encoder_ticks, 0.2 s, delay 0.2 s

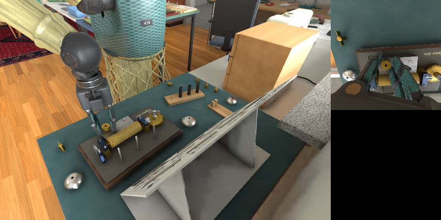R joints 135 51 26 118 -75 -57 -127, 638 -344 77, 0 0 -100, 11 99 0, 31. Torso joints 576. Base. Camera 1069 -358 470, -67 35 -65, 47 88 -1
3589,2629,2348,3387,1196,1403,601,31,576,0,0,2048

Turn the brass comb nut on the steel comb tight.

3602,2614,2328,3387,1210,1421,673,14,576,0,0,2048
